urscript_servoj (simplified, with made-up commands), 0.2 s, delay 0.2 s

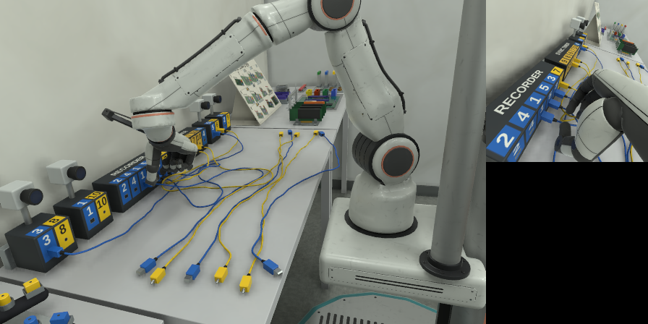R joints -27 16 105 -73 82 121, 634 84 59, 37 -5 -93, 3 -100 6, 8, tips 25 46 155, 25 88 157, 9 61 105, -14 57 94, -30 55 84. Torso joints 344. Base. Camera 86 826 429, 35 -87 -36, -94 -34 -8
servoj([-0.4636, 0.2810, 1.8292, -1.2745, 1.4269, 2.1108])
rq_move(240)
set_thumb([0.025, 0.046, 0.155])
set_index([0.025, 0.088, 0.157])
set_middle([0.009, 0.061, 0.105])
set_ring([-0.014, 0.057, 0.094])
set_little([-0.030, 0.055, 0.084])
set_torso([0.344])
set_base([0.000, 0.000, 0.0000])

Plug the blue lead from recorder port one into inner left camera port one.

servoj([-0.5224, 0.1126, 1.9850, -1.2292, 1.2514, 2.0124])
rq_move(241)
set_index([0.024, 0.088, 0.157])
set_middle([0.009, 0.062, 0.105])
set_ring([-0.014, 0.057, 0.093])
set_little([-0.031, 0.056, 0.083])
set_base([0.000, 0.000, -0.0001])
